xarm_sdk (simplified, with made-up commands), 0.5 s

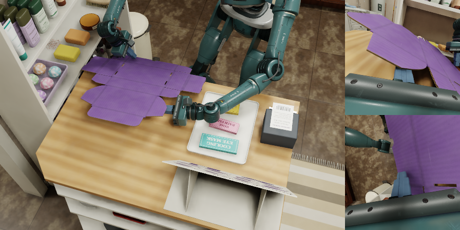R 490 -240 814, -37 21 -90, 89 38 -27, 0. L 682 76 884, 48 -87 -10, -88 -48 -1, 0. Base. Camera 1270 705 2051, -42 -39 -82, -64 77 -4
right.set_servo_cartesian([489.6, -240.3, 814.4, -163.3, -19.2, 107.4])
right.set_gripper_position(0)
left.set_servo_cartesian([682.3, 76.2, 884.0, -176.5, -84.2, -64.7])
left.set_gripper_position(0)
base.move(0.0, 0.0, 0.0)

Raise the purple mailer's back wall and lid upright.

right.set_servo_cartesian([500.0, -231.1, 858.1, -166.9, -21.1, 108.6])
right.set_gripper_position(216)
left.set_servo_cartesian([691.3, 59.6, 882.9, -172.6, -86.9, -68.2])
